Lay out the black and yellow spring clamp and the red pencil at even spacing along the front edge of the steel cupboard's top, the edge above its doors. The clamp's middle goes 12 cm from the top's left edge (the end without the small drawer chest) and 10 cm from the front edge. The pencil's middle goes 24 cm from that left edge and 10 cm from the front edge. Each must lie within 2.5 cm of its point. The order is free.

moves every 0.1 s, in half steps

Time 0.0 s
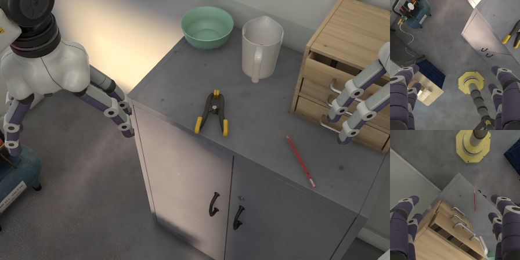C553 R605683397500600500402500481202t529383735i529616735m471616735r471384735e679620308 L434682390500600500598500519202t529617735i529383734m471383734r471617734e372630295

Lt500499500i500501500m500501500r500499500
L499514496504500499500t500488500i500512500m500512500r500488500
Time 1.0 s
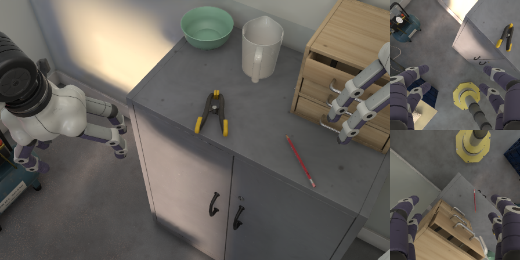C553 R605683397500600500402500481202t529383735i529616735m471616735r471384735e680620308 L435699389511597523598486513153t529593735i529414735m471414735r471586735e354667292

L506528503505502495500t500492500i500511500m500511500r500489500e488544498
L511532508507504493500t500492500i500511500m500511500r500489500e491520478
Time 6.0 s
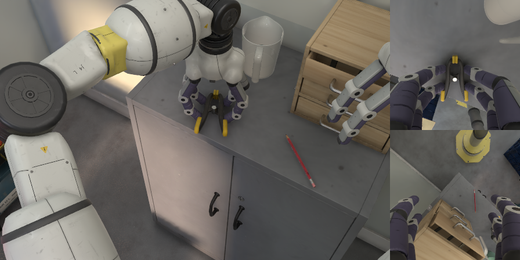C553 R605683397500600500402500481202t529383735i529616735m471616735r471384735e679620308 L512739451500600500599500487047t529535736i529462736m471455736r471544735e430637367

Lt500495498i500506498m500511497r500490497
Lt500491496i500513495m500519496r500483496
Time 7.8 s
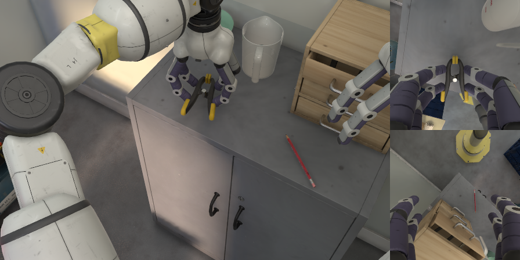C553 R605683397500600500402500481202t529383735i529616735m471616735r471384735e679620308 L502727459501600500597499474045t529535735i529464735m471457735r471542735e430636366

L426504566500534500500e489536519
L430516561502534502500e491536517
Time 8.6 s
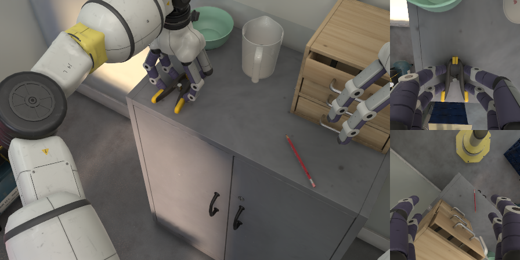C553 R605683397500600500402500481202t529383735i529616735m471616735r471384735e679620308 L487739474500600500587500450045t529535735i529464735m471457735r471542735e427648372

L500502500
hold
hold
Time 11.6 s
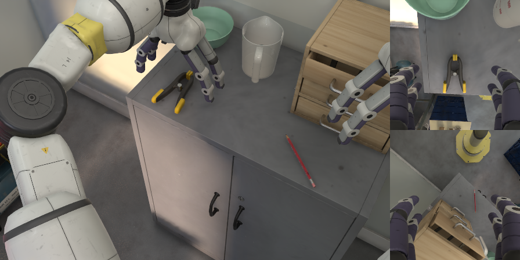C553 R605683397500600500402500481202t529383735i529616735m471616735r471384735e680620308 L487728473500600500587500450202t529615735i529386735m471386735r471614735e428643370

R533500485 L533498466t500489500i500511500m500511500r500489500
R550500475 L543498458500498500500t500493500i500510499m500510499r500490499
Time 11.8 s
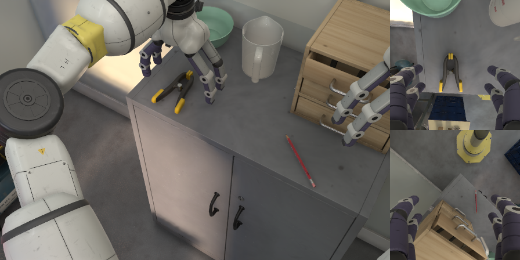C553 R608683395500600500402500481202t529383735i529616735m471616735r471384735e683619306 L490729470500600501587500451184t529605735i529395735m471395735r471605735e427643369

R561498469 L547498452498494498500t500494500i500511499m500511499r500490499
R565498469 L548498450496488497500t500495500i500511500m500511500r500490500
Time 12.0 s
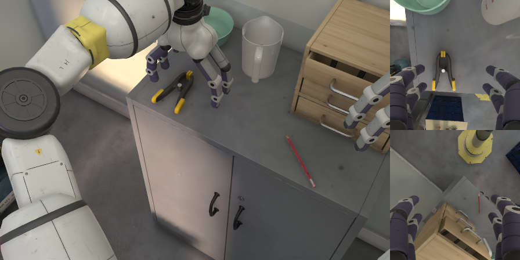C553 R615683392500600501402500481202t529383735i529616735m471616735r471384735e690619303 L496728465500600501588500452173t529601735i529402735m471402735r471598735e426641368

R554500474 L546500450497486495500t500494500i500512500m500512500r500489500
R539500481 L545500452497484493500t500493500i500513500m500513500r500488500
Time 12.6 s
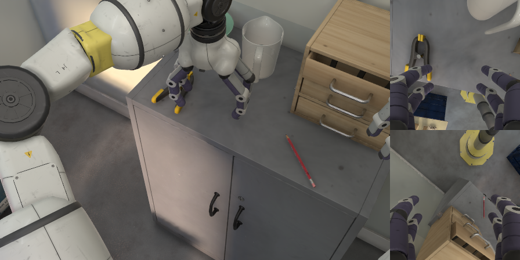C553 R624683388500600500402500481202t529383735i529616735m471616735r471384735e699619298 L511728449504600501596497471137t529586735i529424734m471424734r471578735e425635364

L547500452497480493500t500491500i500512500m500512500r500488500e496488489
L546498450497480493500t500490500i500512500m500512500r500488500
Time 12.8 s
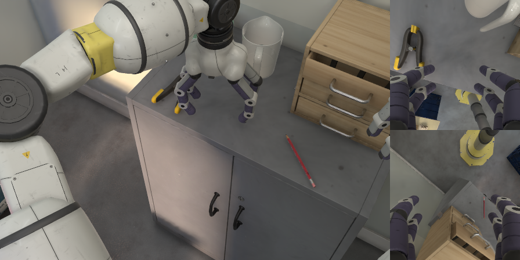C553 R624683388500600500402500481202t529383735i529616735m471616735r471384735e698619298 L516728443506600501598495479124t529581735i529431734m471431734r471571735e425634363

L546500450497480493500t500490500i500512500m500512500r500488500
L545500452499480494500t500490500i500512500m500512500r500488500
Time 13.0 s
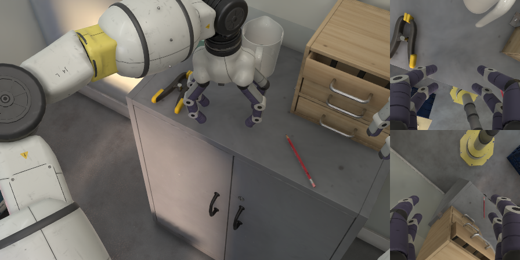C553 R624683388500600500402500481202t529383735i529616735m471616735r471384735e698619298 L521728438507600501599493487111t529574735i529438734m471438734r471563735e425631361

L547500452499480494500t500490500i500512500m500512500r500488500
L549502453497478492500t500489500i500512496m500512496r500488499e494508501
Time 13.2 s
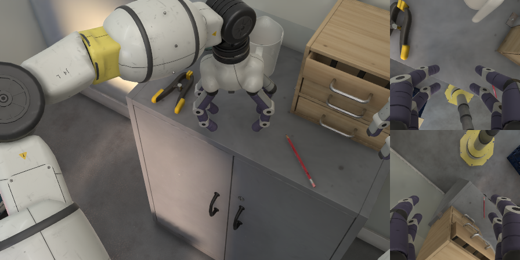C553 R624683388500600500402500481202t529383735i529616735m471616735r471384735e698619298 L526728433509600502599491495098t529568735i529445735m471445734r471556735e426629360

L549502455497480493500t500488500i500512489m500512489r500488491e489520508
L547506458497480493500t500488500i500512482m500512482r500488485e499508506
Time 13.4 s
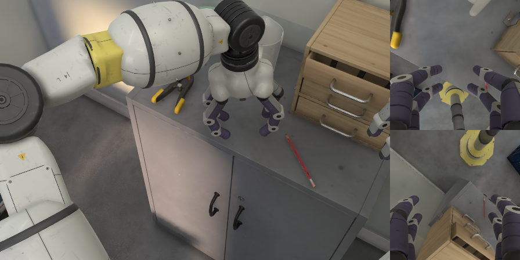C553 R624683388500600500402500481202t529383735i529616735m471616735r471384735e698619298 L532729428511599503599489504082t529561735i529454730m471454730r471548732e425630360

L552504461497480493500t500488500i500512480m500512480r500487478
L555506458497482493500t500488491i500510486m500510486r500489484e514492502
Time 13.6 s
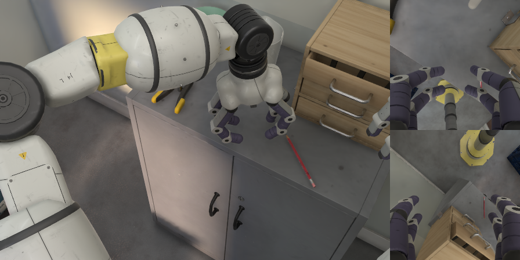C553 R624683388500600500402500481202t529383735i529616735m471616735r471384735e698619298 L537729423512599503599488512066t529553735i529462717m471462717r471539720e427629360

L552510463499484494500t500487484i500510494m500510494r500490491e508512513
L554512465499484494500t500488480r500491498e510516516
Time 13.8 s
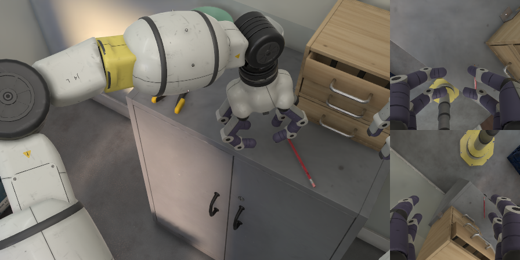C553 R624683388500600500402500481202t529383735i529616735m471616735r471384735e698619298 L543730419513599504597486518051t529544727i529468711m471468711r471533711e429629361

L556512466499484494500t500488484i500505500m500505500r500494500e521504511
L560512466499486494500t500491491i500505500m500505500r500495500
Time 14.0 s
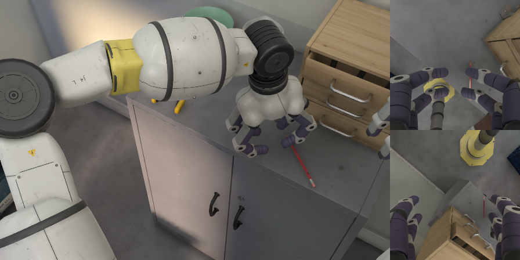C553 R624683388500600500402500481202t529383735i529616735m471616735r471384735e698619298 L550731415515599505596485525039t529536715i529471711m471471711r471528711e431629362

L557512468499490496500t500492496i500505500m500505500r500496500
L557514468499494496500t500493499e529514520
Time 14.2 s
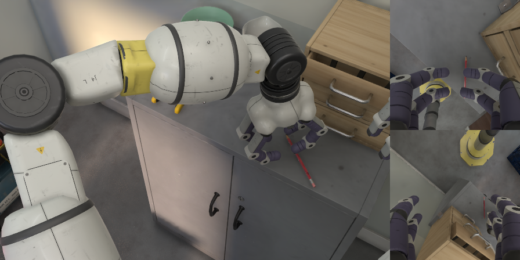C553 R624683388500600500402500481202t529383735i529616735m471616735r471384735e698619298 L556733412515599505594484529031t529531711i529474711m471474711r471526711e436627363

L555512472t500494500e515548539
L550514473498500498500t500496500e513570550
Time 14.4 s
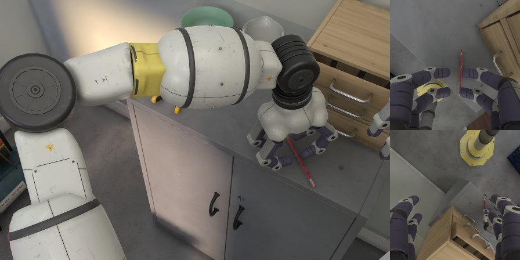C553 R624683388500600500402500481202t529383735i529616735m471616735r471384735e698619298 L562734408516599506594483530025t529527711i529476711m471476711r471524711e438631367

L544512478t500500499i500501499m500501499r500498499e511570548
L531508484t500498498i500505497m500505497r500494497e507556535
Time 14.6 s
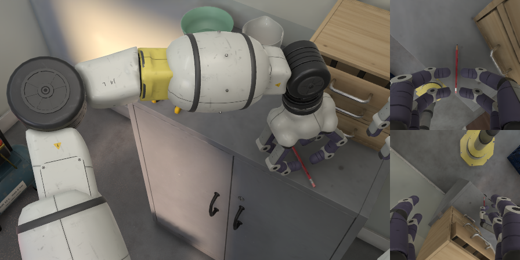C553 R624683388500600500402500481202t529383735i529616735m471616735r471384735e698619298 L567735406516599506594483531023t529525711i529476711m471476711r471524711e440638372

L515504492t500498500i500499500m500499500r500500499e499536520
L505502497i500499501m500499501r500501501e495520509
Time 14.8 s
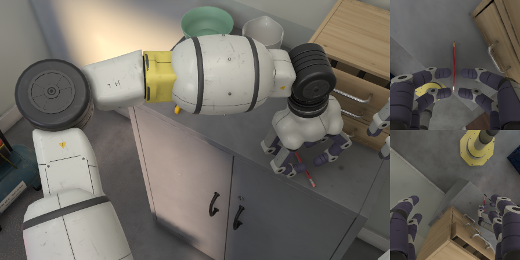C553 R624683388500600500402500481202t529383735i529616735m471616735r471384735e698619298 L569736405516599506594483531020t529524710i529479709m471479709r471521709e441642374

hold
hold
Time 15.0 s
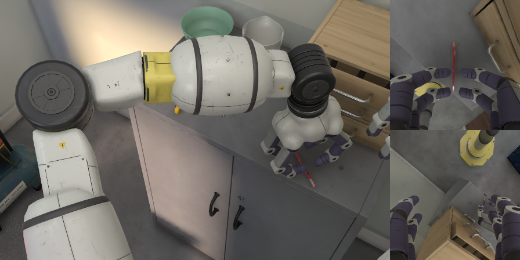C553 R624683388500600500402500481202t529383735i529616735m471616735r471384735e698619298 L569736405516599505594483531021t529524711i529477711m471477711r471523711e441643374

hold
L502516502
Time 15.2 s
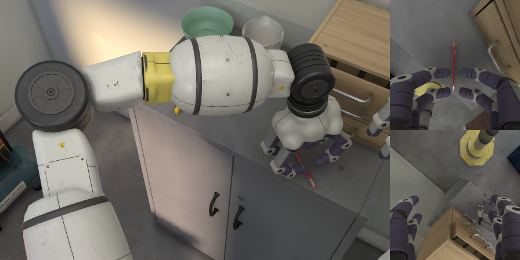C553 R624683388500600500402500481202t529383735i529616735m471616735r471384735e698619298 L569736405517598505594483530021t529523711i529477711m471477711r471523711e440643375

L502532502
L502542502e501518510
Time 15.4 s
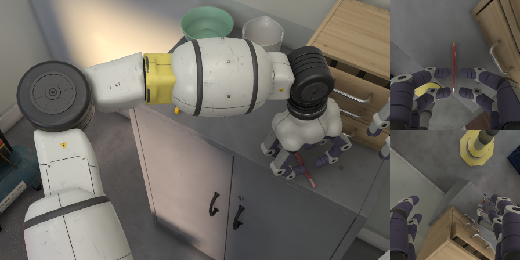C553 R624683388500600500402500481202t529383735i529616735m471616735r471384735e698619298 L569739405516599505594483530021t529523711i529477711m471477711r471523711e441644375

L500538502e499520510
L500530500e497514506
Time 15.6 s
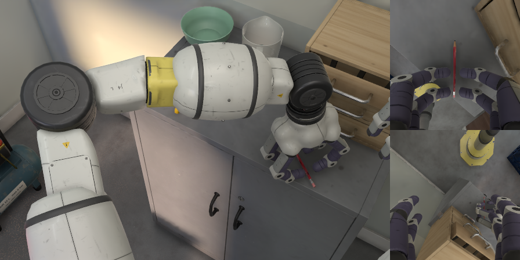C553 R624683388500600500402500481202t529383735i529616735m471616735r471384735e698619298 L569743405516599505594483530021t529523711i529477711m471477711r471523711e441646376

L500518500t500495500i500505500m500505500r500495500e498506502
L500510500e498504502
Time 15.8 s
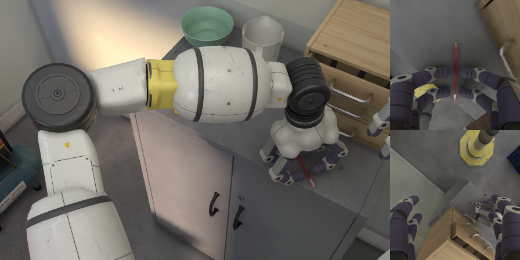C553 R624683388500600500402500481202t529383735i529616735m471616735r471384735e698619298 L569745405516599505594483530019t529523711i529477710m471477710r471523711e441647377

Li500505500m500505500r500494500
Lt500497500i500504501m500504501r500494500
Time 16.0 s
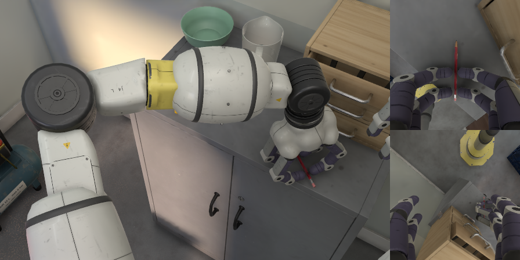C553 R624683388500600500402500481202t529383735i529616735m471616735r471384735e698619298 L569746405516599505594483530012t529519711i529482710m471481710r471519711e441647377

Lt500497500i500504501m500504501r500495500
Lt500496500i500504501m500504501r500494500
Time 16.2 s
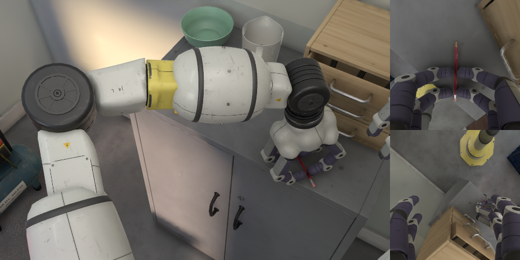C553 R624683388500600500402500481202t529383735i529616735m471616735r471384735e698619298 L569746405516599505594483530007t529517711i529484710m471484710r471515711e441647377

Lt500496500i500504501m500505501r500494500
Lt500496500i500505500m500505500r500495500
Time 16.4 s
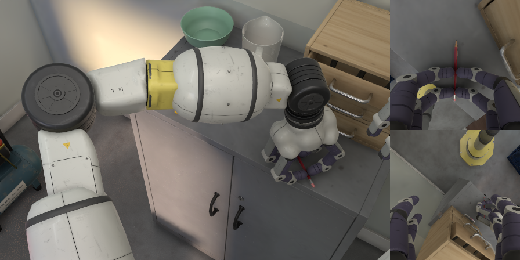C553 R624683388500600500402500481202t529383735i529616735m471616735r471384735e698619298 L569746405516599505594483530003t529515711i529487710m471487710r471512711e441647377

Lt500496499i500505500m500505500
L502500500t500496500i500501500m500499500r500499499
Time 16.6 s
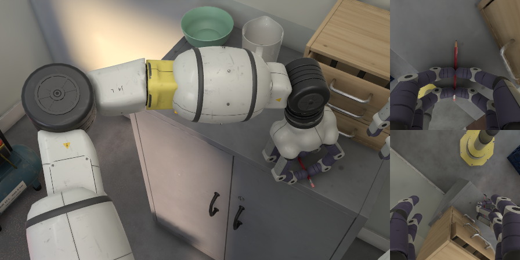C553 R624683388500600500402500481202t529383735i529616735m471616735r471384735e698619298 L569746405516599505594483530000t529513711i529488711m471488711r471512712e441647377

L502494500t500499499i500502499m500502499r500496498
L502488500t500498498i500505497m500505497r500493496
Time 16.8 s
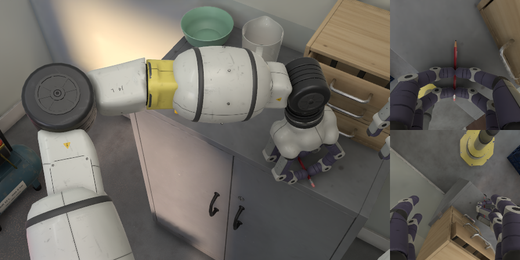C553 R624683388500600500402500481202t529383735i529616735m471616735r471384735e698619298 L569745405516599505594483530000t529512711i529487711m471487711r471512712e441647377

L500482500t500497497i500508495m500508495r500491495
L500480500i500508495
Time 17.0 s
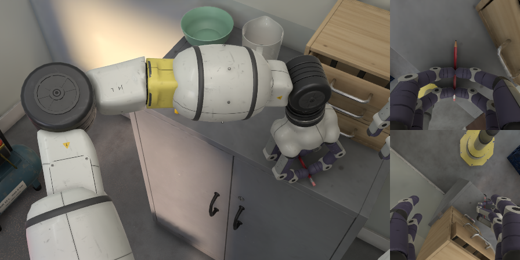C553 R624683388500600500402500481202t529383735i529616735m471616735r471384735e698619298 L569743405517598505594483530000t529512710i529488711m471487711r471511711e441646376

L500480500
L500488500
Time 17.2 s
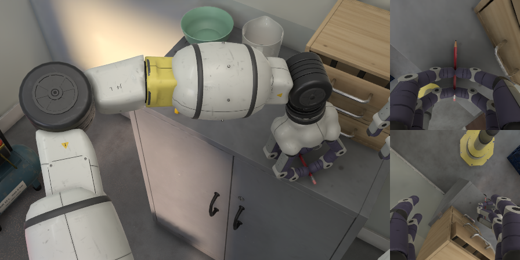C553 R624683388500600500402500481202t529383735i529616735m471616735r471384735e698619298 L569741405517598505594483530000t529512710i529488711m471487711r471511711e441645376

hold
L500500500
hold
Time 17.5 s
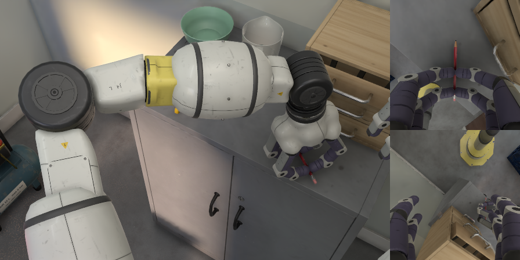C553 R624683388500600500402500481202t529383735i529616735m471616735r471384735e698619298 L569741405517598505594483530000t529512710i529488711m471487711r471511711e441645376

L500496500
L498484500
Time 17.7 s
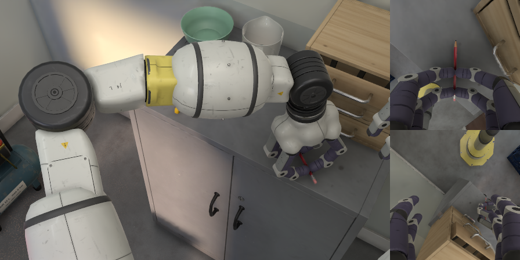C553 R624683388500600500402500481202t529383735i529616735m471616735r471384735e698619298 L569740405517598505594483530000t529512710i529488711m471487711r471511711e441645376

L492468503e491496495
L468460513500506502500e471498490
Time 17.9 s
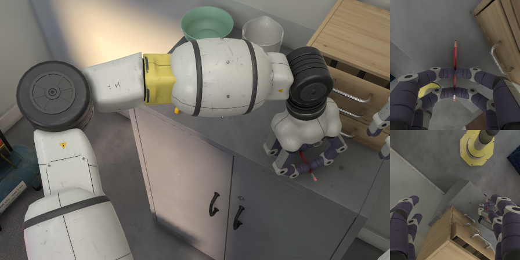C553 R624683388500600500402500481202t529383735i529616735m471616735r471384735e698619298 L569737405517598505594483530000t529512710i529488711m471487711r471511711e440644375

L442464524500512502500e455504487
L422478535499520504500e443516488
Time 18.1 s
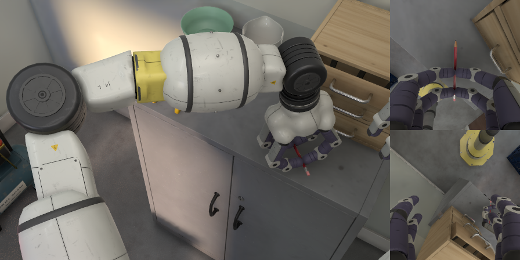C553 R624683388500600500402500481202t529383735i529616735m471616735r471384735e698619298 L563733408516599505595483526000t529512710i529488711m471487711r471511711e435644373

L411492542501528506500
L412500548501532508500e458498482
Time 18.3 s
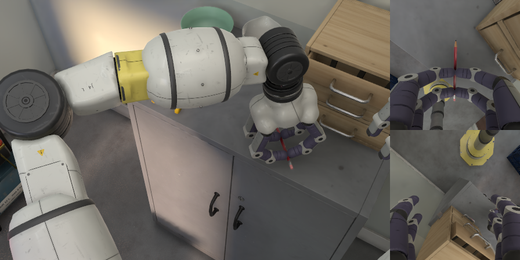C553 R624683388500600500402500481202t529383735i529616735m471616735r471384735e698619298 L553732412515599504597484516000t529512710i529488711m471487711r471511711e429647372

L418500551501534510500e470494483
L428498552501534510500
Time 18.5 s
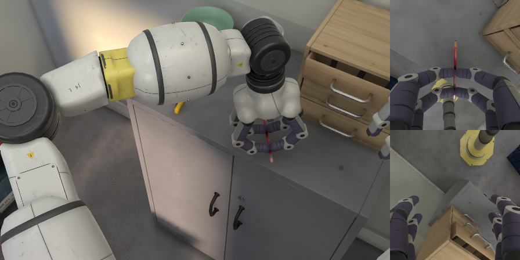C553 R624683388500600500402500481202t529383735i529616735m471616735r471384735e698619298 L544731417513599502599487503000t529512710i529488711m471487711r471511711e424646370

L429504558501534510500
L434504563503534510500
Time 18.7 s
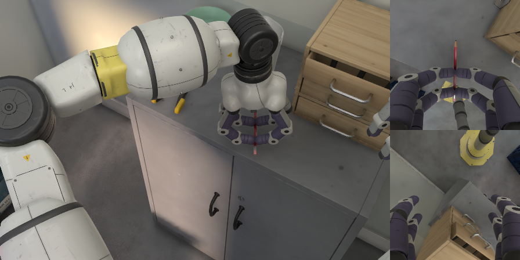C553 R624683388500600500402500481202t529383735i529616735m471616735r471384735e698619298 L536732424511599500599489489000t529512710i529488711m471487711r471511711e422648370

L438502562503534510500e502498500
L440498566503534510500e507488497
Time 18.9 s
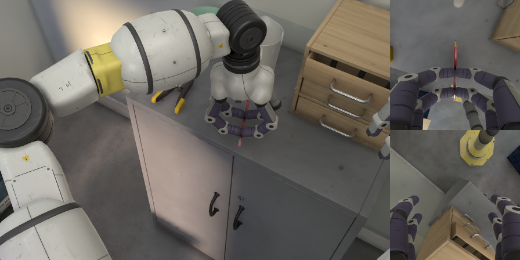C553 R624683388500600500402500481202t529383735i529616735m471616735r471384735e698619298 L529732430508600499597492476000t529512710i529488711m471487711r471511711e422649370

L438500568503532510500
L433504573505532509500
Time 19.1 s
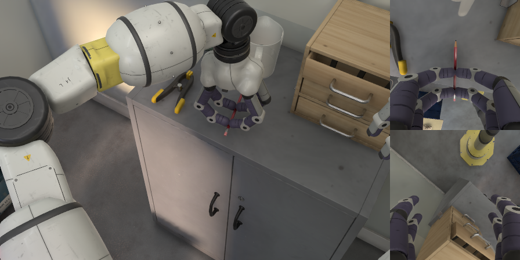C553 R624683388500600500402500481202t529383735i529616735m471616735r471384735e698619298 L522732437505600498593494464000t529512710i529488711m471487711r471511711e422648370

L433514571505528509500
L438530566505522509500e499522510
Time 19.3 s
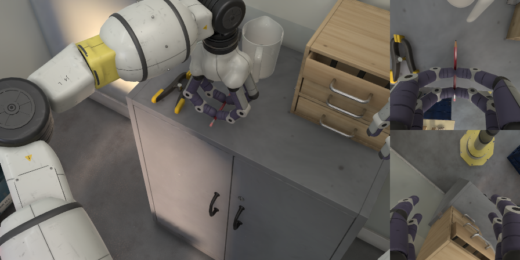C553 R624683388500600500402500481202t529383735i529616735m471616735r471384735e698619298 L515733445503600498588497453000t529512710i529488711m471487711r471511711e422650370

L452546554503516507500
L471554532e499510504
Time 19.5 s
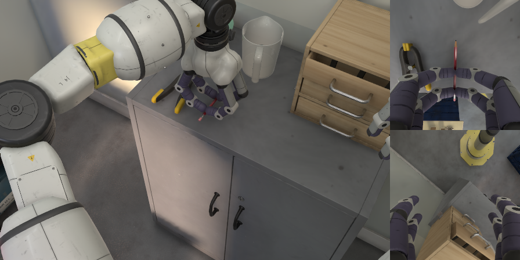C553 R624683388500600500402500481202t529383735i529616735m471616735r471384735e698619298 L509738451501600498585498447000t529512710i529488711m471487711r471511711e422653372

L488548512e503490496
L498536502
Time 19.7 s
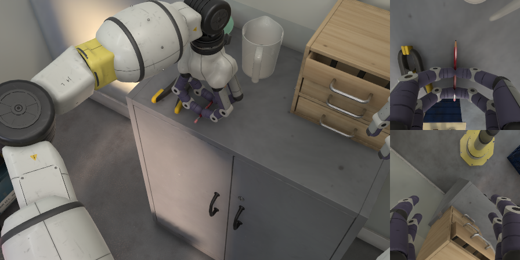C553 R624683388500600500402500481202t529383735i529616735m471616735r471384735e698619298 L507743453501600498585498447000t529512710i529488711m471487711r471511711e422653372

L502522500
L500512502t500497498i500509494
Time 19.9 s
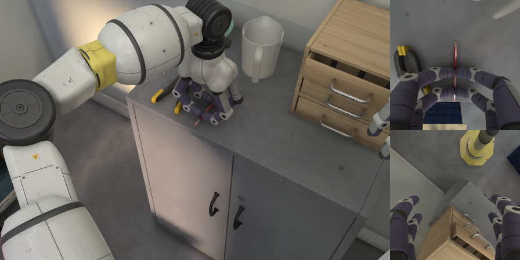C553 R624683388500600500402500481202t529383735i529616735m471616735r471384735e698619298 L507746453500600499585499447000t529512710i529488711m471487711r471511711e422653372

L500504500502500500500
hold
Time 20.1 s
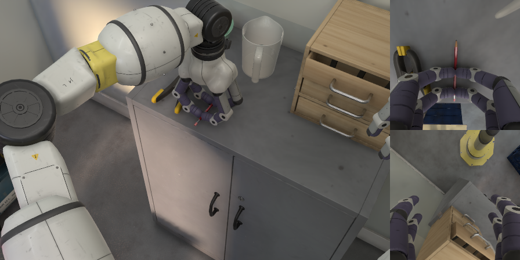C553 R624683388500600500402500481202t529383735i529616735m471616735r471384735e698619298 L507746453500600499585500447000t529512710i529488710m471488711r471511711e422653372

hold
hold
Li500508495r500493497
